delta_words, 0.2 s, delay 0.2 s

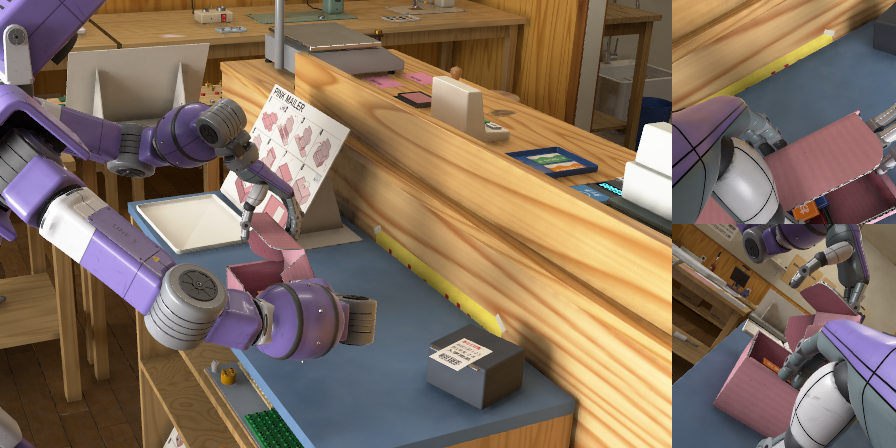R -45 815 1557, -22 82 53, -33 -58 75, 60, tips 15 9 124, 21 84 125, 4 84 125, -13 85 121. L -103 700 1680, -8 97 -22, -90 -16 -40, 77, tips 15 -1 124, 21 -93 126, 4 -94 125, -12 -94 121. Base. Camera 1670, 1 37 93, 100 -3 0

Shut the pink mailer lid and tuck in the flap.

R left 1 down 8 near 1 tipnear 1 close 15t500500500i499495500m501494500r500499500 L left 5 down 6 near 3 tipaway 0 close 2t500500500i500501499m499503501r499501501
